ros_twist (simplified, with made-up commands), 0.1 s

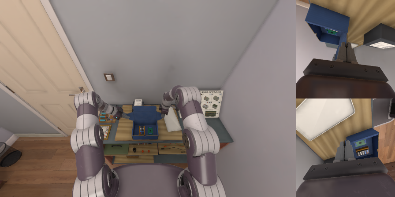R 527 -123 172, 0 7 -100, -99 16 1, 6. L 522 176 159, 12 -70 -70, 99 17 -1, 6. Base. Camera 26 1 865, 72 0 -70, 0 -100 0

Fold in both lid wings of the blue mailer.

right_twist: {linear: {x: -0.033, y: 0.012, z: 0.000}, angular: {x: 0.00, y: 0.04, z: -0.73}}
right_gripper: {position: 0.004}
left_twist: {linear: {x: -0.040, y: -0.011, z: 0.000}, angular: {x: 0.00, y: -0.01, z: 0.74}}
left_gripper: {position: 0.005}
cmd_vel: {linear: {x: 0.000, y: 0.000}, angular: {z: 0.00}}
